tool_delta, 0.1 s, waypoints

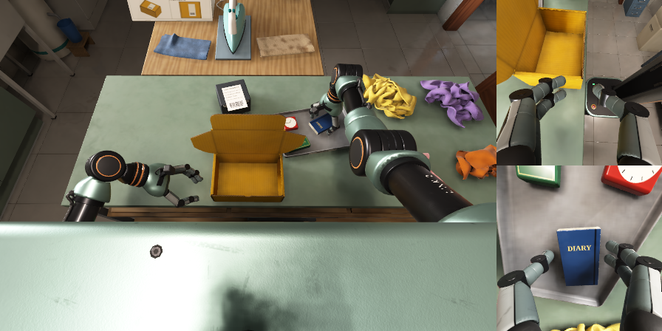R 291 724 505, 0 100 0, -49 0 87, 78, tips 0 -48 146, 12 47 147, -12 47 147. L -158 622 202, 71 70 1, 2 0 -100, 40, tips 0 29 146, 12 -28 147, -12 -28 147. Base. Head 0 66. Camera 1599, 0 91 41, 100 0 0

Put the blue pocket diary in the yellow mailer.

R501500507500500500490t500505500i500496500m500496500 L500500501500500500501t500500499i500499500m500499499 B500500500 E501500
